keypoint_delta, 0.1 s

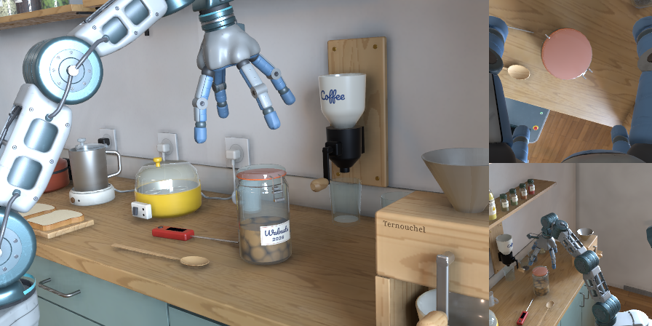R -5 112 1002, 22 97 14, 47 2 -88, 160, tips 0 -94 157, 94 0 158, 0 94 158, -94 0 157. Camera 389, -1 20 98, 100 6 0

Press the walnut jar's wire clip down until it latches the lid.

done
